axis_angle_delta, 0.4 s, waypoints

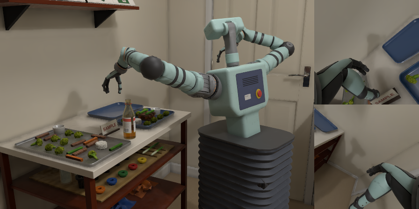R 355 -339 276, 0 0 -100, 100 0 0, 81, tips 13 -10 103, 18 89 104, 3 90 105. L 438 457 197, -1 -1 -100, -88 -47 1, 52, tips 13 -7 105, 20 -72 105, 5 -72 105. Base. Camera -819 1306 508, 72 -65 -25, -67 -74 -2

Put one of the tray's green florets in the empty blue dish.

right position: 0.0 0.0 0.0; rotation: -0.82 -0.19 -0.53 0.1
left position: 1.0 14.1 -4.6; rotation: 0.01 -0.02 1.00 16.3; gripper: 5.3; thumb: 0.0 0.0 0.0; index: 0.0 0.0 0.0; middle: 0.0 0.0 0.0
base: 0.0 0.0 0.0
